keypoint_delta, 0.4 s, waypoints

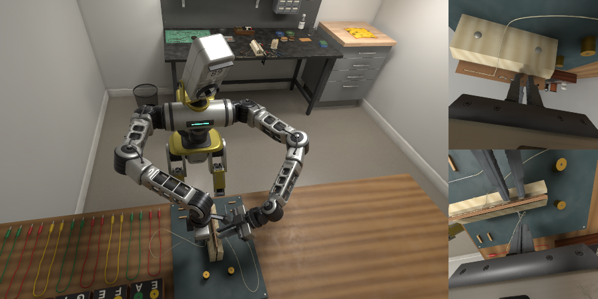R -30 848 383, -1 100 0, 19 0 -98, 1. L 44 853 397, -81 57 -15, 18 1 -98, 14. Base. Camera 1808, 5 72 69, 100 -7 0

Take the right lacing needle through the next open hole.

R504500501501499496499499505 L500500500 B500500500
